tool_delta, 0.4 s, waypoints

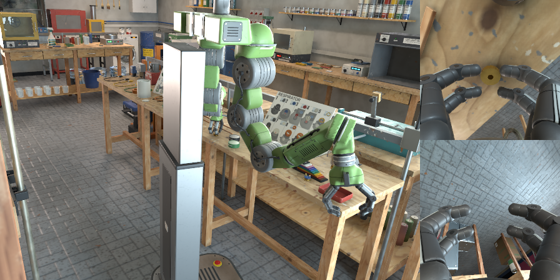R 434 553 868, 20 95 -24, 92 -26 -28, 50, tips 18 -33 132, 18 33 132, -18 33 132, -18 -33 132. L 68 740 1999, 0 100 0, -35 0 -94, 24, tips 18 20 130, 18 -20 130, -18 -20 130, -18 19 130. Base. Camera 1574, 2 37 93, 100 -5 0

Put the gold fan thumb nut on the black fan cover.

R499500500500500500501i500501500m500500500r500500500 L501501517500500500503t500501501i500499501m500499501r500501501 B500500500
